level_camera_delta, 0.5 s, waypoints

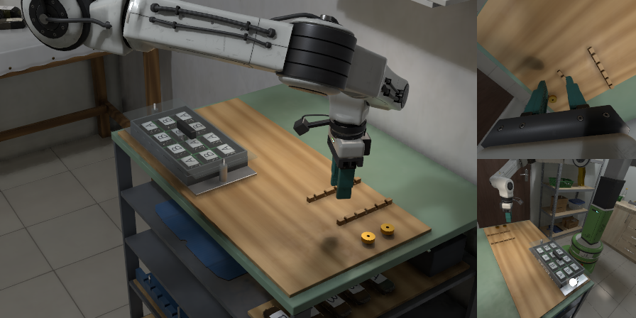R 212 761 1157, -1 100 0, -11 0 99, 38. Base. Camera 871, 0 52 86, 100 -1 0

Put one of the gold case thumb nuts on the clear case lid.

R555553450500476500500
